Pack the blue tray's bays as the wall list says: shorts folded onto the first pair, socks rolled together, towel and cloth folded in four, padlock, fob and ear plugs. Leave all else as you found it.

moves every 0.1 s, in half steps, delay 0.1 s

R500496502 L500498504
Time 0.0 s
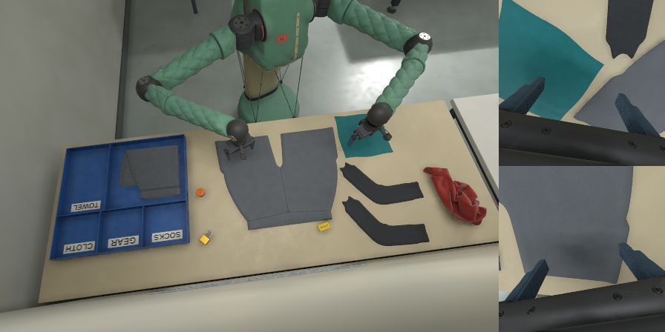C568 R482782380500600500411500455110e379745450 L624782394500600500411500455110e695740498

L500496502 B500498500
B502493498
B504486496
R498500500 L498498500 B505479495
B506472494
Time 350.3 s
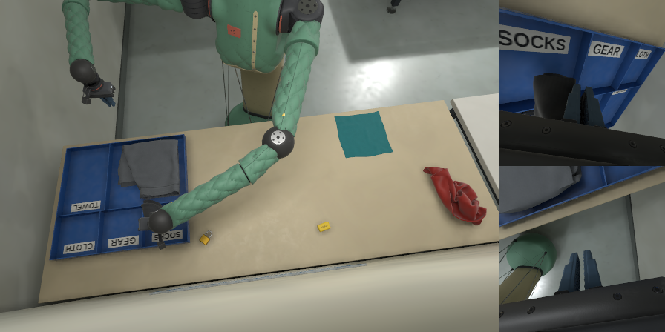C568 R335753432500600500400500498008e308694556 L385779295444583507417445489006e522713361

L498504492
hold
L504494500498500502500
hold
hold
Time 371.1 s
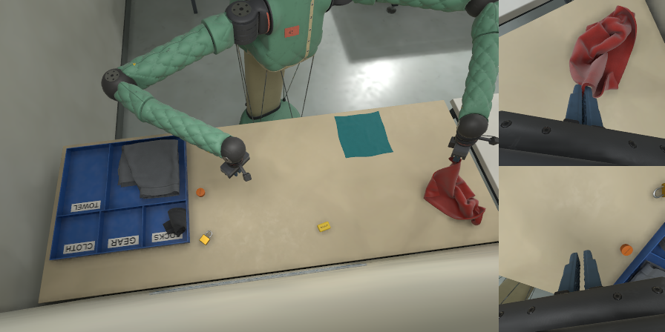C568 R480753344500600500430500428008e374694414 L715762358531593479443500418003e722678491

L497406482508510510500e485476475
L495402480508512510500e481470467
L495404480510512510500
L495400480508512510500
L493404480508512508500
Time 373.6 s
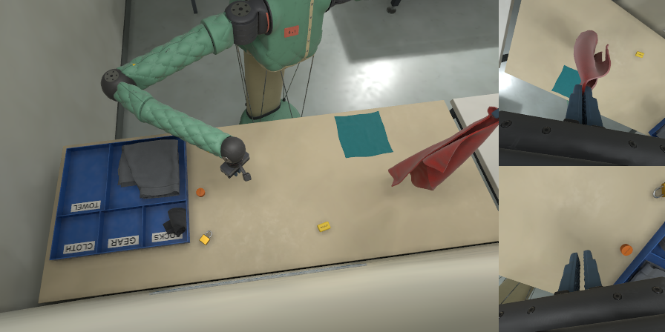C568 R480753344500600500430500428008e374694414 L665659348500600500407500463003e695635469

L496494506
L502498504
hold
hold
hold
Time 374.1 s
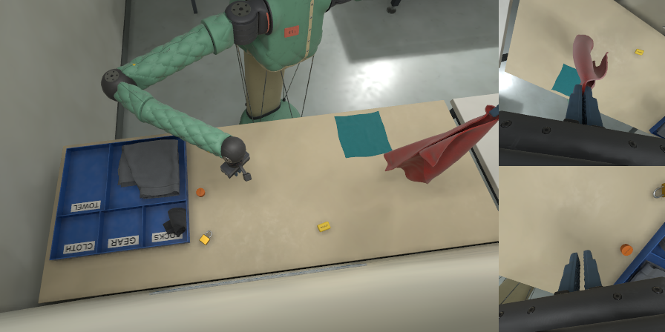C568 R480753344500600500430500428008e374694414 L663658348500600500407500464003e695635468

hold
hold
hold
hold
hold
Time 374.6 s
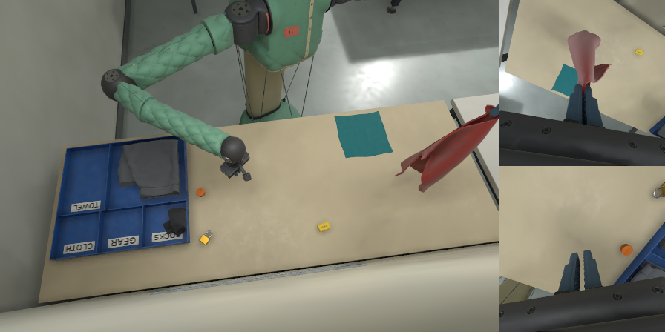C568 R480753344500600500430500428008e374694414 L663658348500600500407500464003e695635468

hold
hold
hold
hold
hold
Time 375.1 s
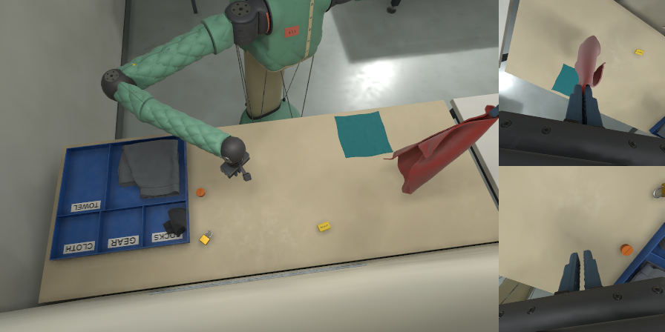C568 R480753344500600500430500428008e374694414 L663658348500600500407500464003e695635468

hold
hold
hold
hold
hold
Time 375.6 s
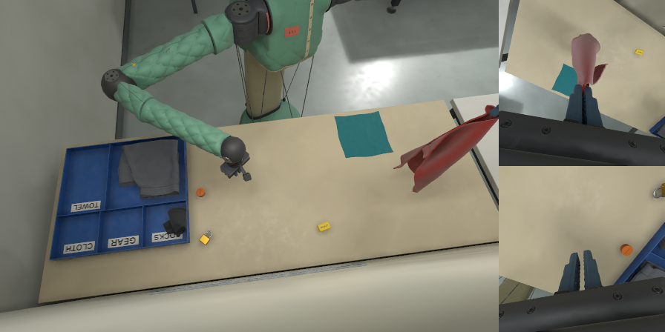C568 R480753344500600500430500428008e374694414 L663658348500600500407500464003e695635468

hold
hold
hold
hold
hold
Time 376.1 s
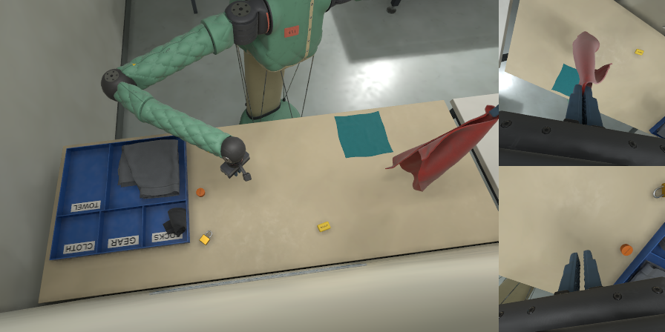C568 R480753344500600500430500428008e374694414 L663658348500600500407500464003e695635468

hold
hold
hold
hold
hold
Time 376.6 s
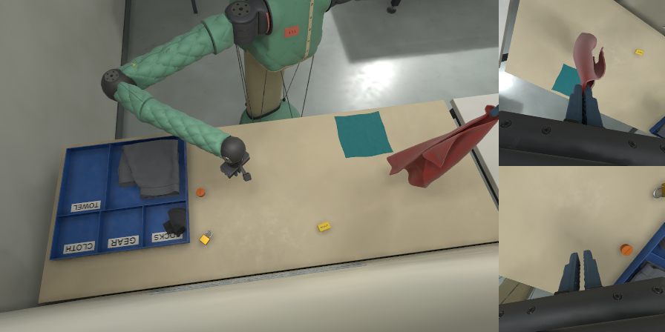C568 R480753344500600500430500428008e374694414 L663658348500600500407500464003e695635468

hold
hold
hold
hold
hold
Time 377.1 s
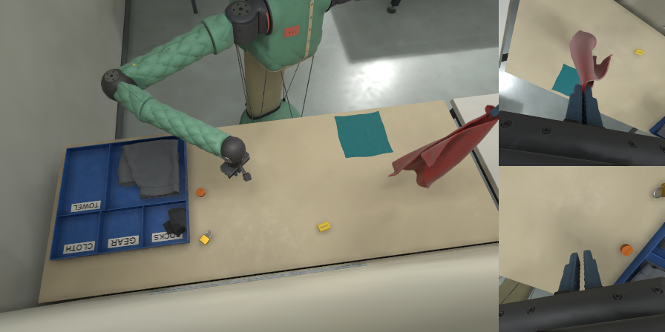C568 R480753344500600500430500428008e374694414 L663658348500600500407500464003e695635468

hold
hold
hold
hold
hold
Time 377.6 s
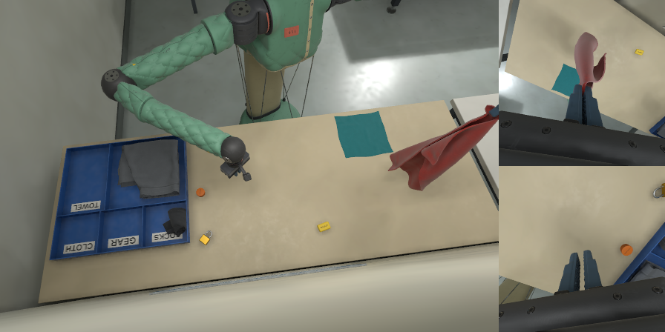C568 R480753344500600500430500428008e374694414 L663658348500600500407500464003e695635468

hold
hold
hold
hold
hold
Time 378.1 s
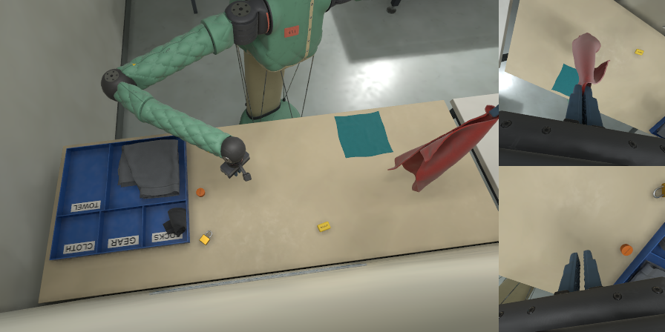C568 R480753344500600500430500428008e374694414 L663658348500600500407500464003e695635468

hold
hold
hold
hold
hold
